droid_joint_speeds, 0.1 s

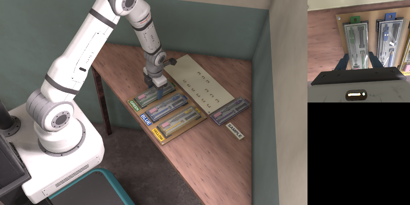R joints -7 45 118 0 18 9, 511 59 36, 0 0 -100, -4 -100 0, 63. Torso joints 571. Base. Camera -39 -668 1151, 36 49 -80, 80 -60 0

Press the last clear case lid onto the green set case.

[0.00, -0.01, 0.01, 0.00, 0.00, 0.00, 0.34, 0.002, 0.000, 0.000, 0.00]
